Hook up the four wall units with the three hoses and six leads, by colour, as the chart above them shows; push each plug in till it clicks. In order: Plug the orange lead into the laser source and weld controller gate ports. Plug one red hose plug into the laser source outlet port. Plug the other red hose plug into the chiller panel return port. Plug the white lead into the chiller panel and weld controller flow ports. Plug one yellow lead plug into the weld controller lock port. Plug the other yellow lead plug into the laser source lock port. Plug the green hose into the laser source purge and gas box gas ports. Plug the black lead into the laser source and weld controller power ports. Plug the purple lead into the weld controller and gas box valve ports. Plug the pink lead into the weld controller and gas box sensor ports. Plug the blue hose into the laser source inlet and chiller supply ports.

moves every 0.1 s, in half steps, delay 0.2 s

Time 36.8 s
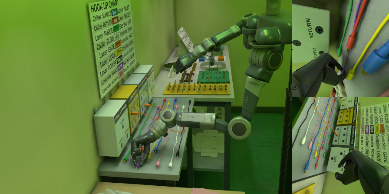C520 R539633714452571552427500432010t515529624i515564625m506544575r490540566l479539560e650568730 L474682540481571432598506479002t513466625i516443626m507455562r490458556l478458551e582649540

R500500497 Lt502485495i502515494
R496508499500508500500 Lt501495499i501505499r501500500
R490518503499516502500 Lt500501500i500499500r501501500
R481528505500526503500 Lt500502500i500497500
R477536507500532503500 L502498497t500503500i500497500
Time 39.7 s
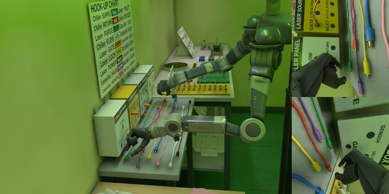C520 R514671724510570570402494521010t515529624i515564625m506544575r490540566l479539560e607626711 L467671548432566468553514416016t515475625i515431625m506456574r490460566l479461559e588642518

hold
L502498501
L503498502
hold
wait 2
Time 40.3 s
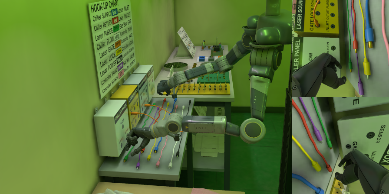C520 R514671724510570570402494521010t515529624i515564625m506544575r490540566l479539560e607626711 L467671548432566468553514416016t515475625i515431625m506456574r490460566l479461559e588642519

L490514503
L479530507
L479534507
L485532503t500496500i500504500
L495528504500498500500t501493499i501506499
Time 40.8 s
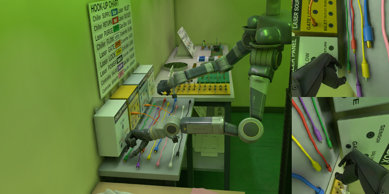C520 R514671724510570570402494521010t515529624i515564625m506544575r490540566l479539560e607626711 L465674549432566468553514417016t515475625i515431625m506456574r490460566l479461559e585642519

L502520504500496500500t500497500i500503500
L504510508500488497500t501493498i501507498
L507508511499478494500t501487496i502514496m500500497r500500497l500500498
L510508513498470493500t500502500i500501500m500500501r500500501l500501500
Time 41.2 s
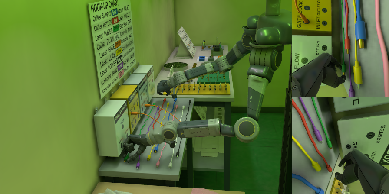C520 R514671724510570570402494521010t515529624i515564625m506544575r490540566l479539560e607626711 L462680549433566467554515417010t515470624i515434625m506456574r490460566l479461559e583642521

L513508513496466492500t499506501i499496501r500500501l500500501
L514510511496464492500t501498500i501503499m500499501r500500501l500500501
L512502507496462495500t502485496i503515495m500500497r500500497l500500498
L514498505498462496500t503478492i504522492l501500497
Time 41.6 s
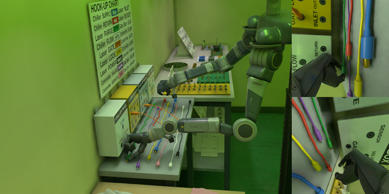C520 R514672724510570570402494521010t515529624i515564625m506544575r490540566l479539560e607626711 L464681552443569454570511430007t515469623i515436625m506457573r490460566l479461559e585649536

L514498505500464497500t502484494i502516494m500500497r500500497
L512498504500464497500t502489497i501510497m500500497r500500497l501499497
L513498503500464497500t502493498i500506498m500500497
L516498502501466498500t502496499i500502500m500500497r500500497l500500498
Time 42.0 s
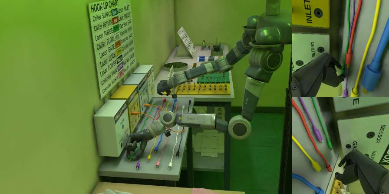C520 R514671724510570570402494521010t515529624i515564625m506544575r490540566l479539560e607626711 L467682553461570440587507452002t514466623i517440624m506457570r490460563l479461557e583650545

L516494502501472498500t502499500i499500501m500500497r500500497l500500498
L512480501500482500500t502500500i500499500m500499498r500499498l500499498
L509464502500492500500t500499500i500502500m500499500l500499500
L510456510i500501500m500500502r500499501
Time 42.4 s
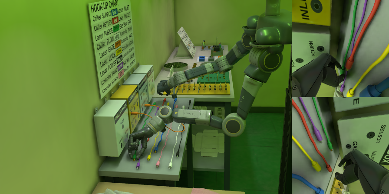C520 R514672724510570570402494521010t515529624i515564625m506544575r490540566l479539560e607626711 L471681553478571433597506475004t515466623i516438625m507457567r490460560l479460554e579648549

L509458515t499505501i499496501m500500505r500501505l500501504
L507474511r500501504
L503490502
Lm500500502r500500502l500500502
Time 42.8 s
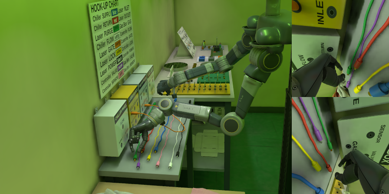C520 R514671724510570570402494521010t515529624i515564625m506544575r490540566l479539560e607626711 L473673555481571432597506478004t515466623i515438625m507456568r490459560l479460555e577648550

Lm500500502r500500502
Lm500500502r500500502l500500502
L501498498m499500502r500500502
hold
L500498497m500500502
Lm500500501
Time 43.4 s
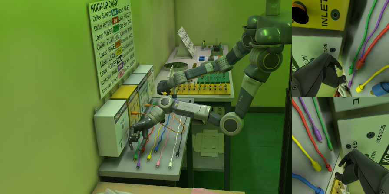C520 R514672724510570570402494521010t515529624i515564625m506544575r490540566l479539560e607626711 L473672556481571432597506478010t515471624i515435625m506456573r490460566l478461559e577648550

hold
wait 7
L500500497500498500500t500499500i500501500
R501502498 L495508484500492500500t500495500i500505500
R501506498 L492518468500484500500
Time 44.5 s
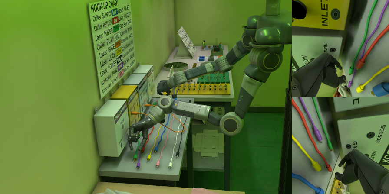C520 R514672724510570570402494521010t515529624i515564625m506544575r490540566l479539560e607626711 L472672555481571432597506478010t515471624i515435625m506457574r490460566l478461559e577648550

R501510498 L489528461500482500500t501495500i501506500
R503510500 L488530463502482501500t500496500i500505500
R503512500 L494528475502488501500t500498499i500504499
R503514500 L499522492t500495498i501506498m500500499r500500499l501500500
